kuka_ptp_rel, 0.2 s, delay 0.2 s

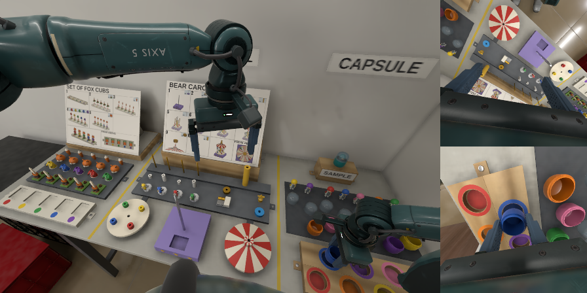R joints 35 87 -80 124 -121 57 -20, 255 -377 55, -1 -1 -100, 91 -41 0, 43. L joints 111 1 -96 83 -69 88 -100, 410 -77 361, 0 0 -100, 0 100 0, 110. Torso joints 494. Base. Head -10 40. Camera 113 -15 628, 75 -13 -64, -17 -98 0

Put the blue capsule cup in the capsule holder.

R: PTP_REL {A1 -0.88, A2 -1.62, A3 -0.59, A4 -1.44, A5 -1.54, A6 -0.82, A7 0.82}
R: GRIP(37.3)
L: PTP_REL {A1 0.02, A2 0.05, A3 0.01, A4 0.09, A5 0.00, A6 -0.02, A7 0.05}
